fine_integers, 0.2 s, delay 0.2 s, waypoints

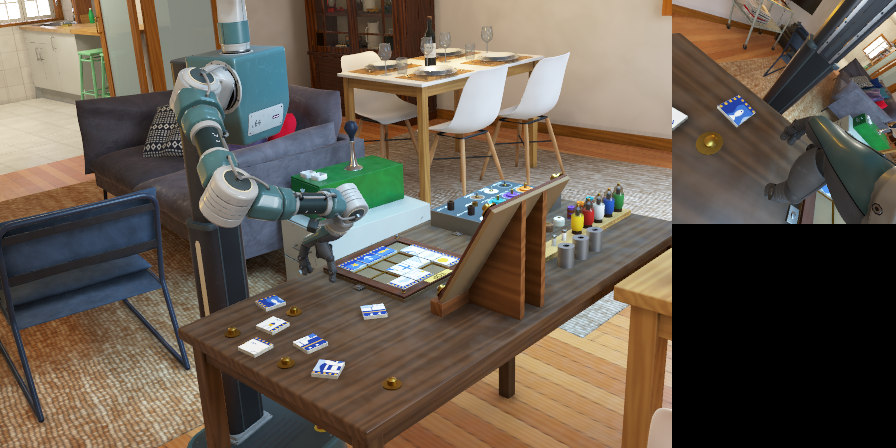R 288 -53 842, 0 0 -100, -99 17 0, 70, tips 15 4 124, 24 89 125, 6 89 125, -10 40 66, -22 40 59. Base. Camera 1354 -1438 1605, -55 76 -34, 82 56 -7
28848,-5278,84187,-20235,23958,4,6961,1508,438,12426,2365,8883,12542,605,8916,12532,-968,3999,6615,-2157,3951,5854,0,0,0

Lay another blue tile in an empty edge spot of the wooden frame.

28644,-17599,84158,-19989,24286,14,6995,1514,438,12427,2363,8900,12540,697,8981,12528,-969,4002,6630,-2156,3958,5892,4,-8,-1
